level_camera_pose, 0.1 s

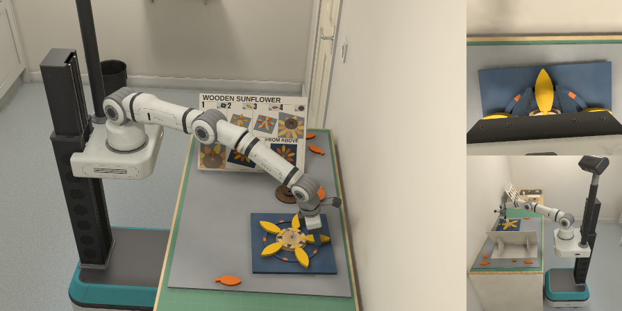R 297 1294 1248, 26 97 1, 2 0 -100, 43. Base. Camera 1339, 1 61 79, 100 -1 0
R574824562526597501502500400043 B500500500

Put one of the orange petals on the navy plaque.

R574817562526596501502500400043
